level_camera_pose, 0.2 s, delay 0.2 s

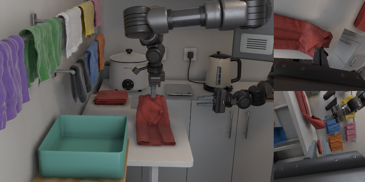R 305 565 1657, -99 0 -15, 0 -100 0, 20. L 80 512 1585, -1 97 26, -3 -26 96, 2. Base. Camera 645, 0 30 95, 100 -1 0
R576641664401500485500400500020 L520628646499597526497474596002 B500500500

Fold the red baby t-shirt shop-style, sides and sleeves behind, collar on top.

L521623632498593537497463593000
